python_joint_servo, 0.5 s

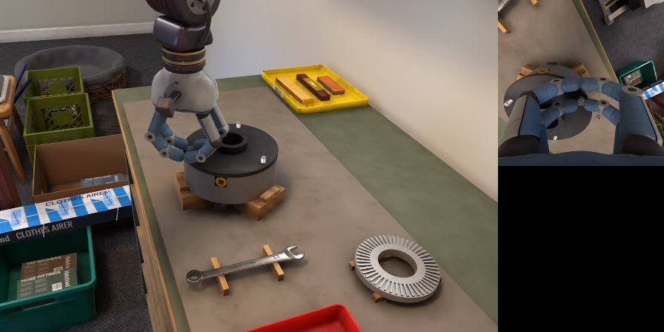R joints -24 15 112 0 53 -126, 744 195 106, -1 0 -100, -86 50 1, 0, tips 18 -8 130, 18 6 130, -18 11 131, -18 -13 131. Torso joints 293. Base. Camera 617 -377 483, 31 77 -56, 94 -35 4
arm.servo_j([-0.422, 0.266, 1.955, 0.008, 0.929, -2.195])
arm.gripper.move(0.000)
arm.move_thumb(0.018, -0.008, 0.130)
arm.move_index(0.018, 0.006, 0.130)
arm.move_middle(-0.018, 0.011, 0.131)
arm.move_ring(-0.018, -0.013, 0.131)
torso.move(0.293)
base.move(0.000, 0.000, 0.000)

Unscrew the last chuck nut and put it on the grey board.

arm.servo_j([-0.453, 0.261, 1.961, 0.010, 0.923, -1.244])
arm.gripper.move(0.014)
arm.move_thumb(0.018, -0.015, 0.131)
arm.move_index(0.018, 0.015, 0.130)
arm.move_middle(-0.018, 0.015, 0.130)
arm.move_ring(-0.018, -0.015, 0.130)
